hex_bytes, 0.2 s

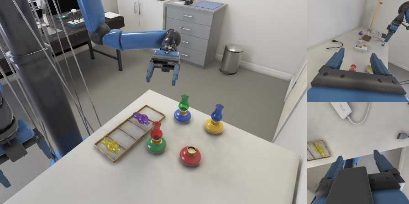R -324 441 274, 0 100 0, -65 0 -76, 94. L 26 362 560, -22 26 -94, -97 0 23, 79. Base. Camera 654, 0 64 77, 100 0 0

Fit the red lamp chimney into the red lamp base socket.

8028018518008008000007B87FB81280080080028D800800800
